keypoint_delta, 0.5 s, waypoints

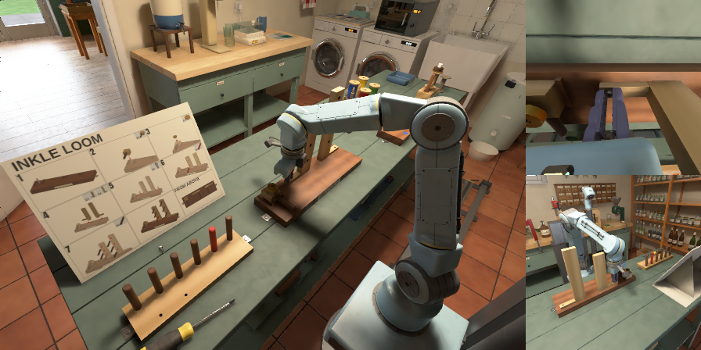R 113 547 648, 4 100 2, 51 -4 86, 9. Camera 601, 3 65 76, 100 -5 0

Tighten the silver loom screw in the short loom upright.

R494501501532499485470501518
